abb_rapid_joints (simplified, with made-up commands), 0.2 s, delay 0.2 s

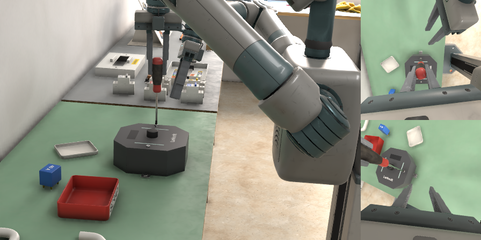R joints -40 102 58 138 -71 70 50, 419 -298 980, 22 34 -91, 18 -93 -31, 58. L joints 132 -7 -102 83 -46 81 -1, 463 -178 1088, -1 -1 -100, -99 -13 1, 28. Torso joints 588. Base. Camera 276 1380 1512, 7 -94 -34, -99 -9 5
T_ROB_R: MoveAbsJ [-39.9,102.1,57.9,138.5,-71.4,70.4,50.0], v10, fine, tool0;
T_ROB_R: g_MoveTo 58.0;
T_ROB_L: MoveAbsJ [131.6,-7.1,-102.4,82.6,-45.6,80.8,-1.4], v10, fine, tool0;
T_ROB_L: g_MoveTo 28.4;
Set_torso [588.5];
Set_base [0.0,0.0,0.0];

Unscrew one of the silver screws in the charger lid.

T_ROB_R: MoveAbsJ [-40.0,102.1,57.9,138.5,-71.6,70.3,50.0], v10, fine, tool0;
T_ROB_L: MoveAbsJ [141.7,-10.4,-115.7,83.5,-31.4,72.0,51.5], v300, fine, tool0;
T_ROB_L: g_MoveTo 0.2;
Set_base [-0.1,-0.2,0.0];
